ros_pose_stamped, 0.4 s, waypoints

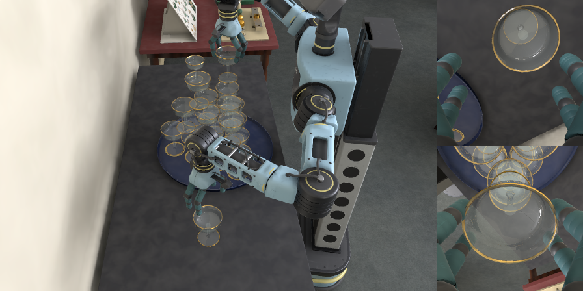R 360 -90 359, 0 -1 -100, 93 -36 0, 70, tips 19 -43 131, 19 44 131, -19 43 132, -19 -44 132. L 356 397 168, -1 -1 -100, 52 86 -1, 91, tips 19 54 131, 19 -53 131, -19 -54 132, -19 54 131. Base. Camera 197 1126 1080, 12 -72 -69, -99 -15 -1
right_pose: {position: {x: 0.3595, y: -0.0899, z: 0.3595}, orientation: {x: 0.825, y: 0.565, z: -0.004, w: 0.004}}
right_gripper: {position: 0.0700}
right_thumb: {thumb_x: 0.0191, thumb_y: -0.0425, thumb_z: 0.1312}
right_index: {index_x: 0.0186, index_y: 0.0437, index_z: 0.1314}
right_middle: {middle_x: -0.0186, middle_y: 0.0426, middle_z: 0.1318}
right_ring: {ring_x: -0.0186, ring_y: -0.0444, ring_z: 0.1316}
left_pose: {position: {x: 0.3564, y: 0.3973, z: 0.1684}, orientation: {x: -0.269, y: -0.963, z: 0.006, w: 0.002}}
left_gripper: {position: 0.0909}
left_thumb: {thumb_x: 0.0192, thumb_y: 0.0539, thumb_z: 0.1312}
left_index: {index_x: 0.0186, index_y: -0.0533, index_z: 0.1312}
left_middle: {middle_x: -0.0186, middle_y: -0.0535, middle_z: 0.1315}
left_ring: {ring_x: -0.0186, ring_y: 0.0535, ring_z: 0.1315}
base: {forward: 0.0000, left: 0.0000, turn_left: 0.000}

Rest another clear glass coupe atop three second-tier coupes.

right_pose: {position: {x: 0.3597, y: -0.0445, z: 0.3593}, orientation: {x: 0.827, y: 0.562, z: 0.001, w: 0.002}}
right_gripper: {position: 0.0555}
right_thumb: {thumb_x: 0.0190, thumb_y: -0.0347, thumb_z: 0.1312}
right_index: {index_x: 0.0186, index_y: 0.0294, index_z: 0.1313}
right_middle: {middle_x: -0.0186, middle_y: 0.0295, middle_z: 0.1315}
right_ring: {ring_x: -0.0186, ring_y: -0.0292, ring_z: 0.1314}
left_pose: {position: {x: 0.3475, y: 0.4254, z: 0.1449}, orientation: {x: -0.276, y: -0.961, z: 0.002, w: 0.003}}
left_gripper: {position: 0.0911}
left_thumb: {thumb_x: 0.0191, thumb_y: 0.0545, thumb_z: 0.1311}
left_index: {index_x: 0.0186, index_y: -0.0535, index_z: 0.1312}
left_middle: {middle_x: -0.0186, middle_y: -0.0546, middle_z: 0.1314}
left_ring: {ring_x: -0.0186, ring_y: 0.0542, ring_z: 0.1313}
base: {forward: 0.0005, left: -0.0004, turn_left: 0.000}
